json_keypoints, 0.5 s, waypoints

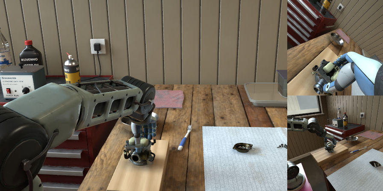R 623 -250 99, 0 -1 -100, 100 1 0, 61, tips 13 3 105, 17 75 105, 3 77 105, -10 74 102, -23 74 92. Camera -267 -422 561, 93 16 -33, 16 -99 -5
{"arm": {"points": [622.9, -248.7, 219.0, 583.1, -250.1, 98.8, 663.7, -249.1, 99.1], "thumb": [13.0, 2.8, 104.6], "index": [17.3, 74.6, 105.4], "middle": [3.3, 77.4, 105.0], "ring": [-10.1, 74.1, 102.4], "little": [-23.4, 74.2, 91.8]}}

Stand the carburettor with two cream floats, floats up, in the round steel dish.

{"arm": {"points": [622.7, -248.7, 227.8, 592.3, -249.9, 107.7, 654.1, -249.2, 107.9], "thumb": [14.2, 33.2, 100.9], "index": [17.4, 62.2, 106.0], "middle": [3.9, 64.1, 103.9], "ring": [-10.2, 70.0, 102.4], "little": [-23.5, 72.7, 91.5]}}
